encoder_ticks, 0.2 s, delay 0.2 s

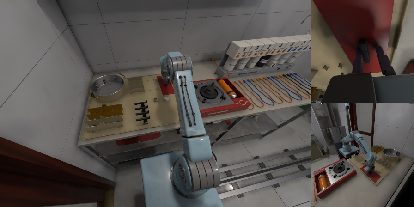R joints 4 59 -3 63 -16 68 -25, 720 -61 23, 0 0 -100, -1 -100 0, 30. Torso joints 465. Base. Head -12 51. Camera 15 169 648, 62 -13 -77, -21 -98 0
2091,2716,2013,2770,1871,2817,1764,30,465,0,0,2048,1912,2623

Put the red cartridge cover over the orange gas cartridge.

2091,2718,2013,2770,1871,2814,1764,30,465,0,0,2048,1913,2623
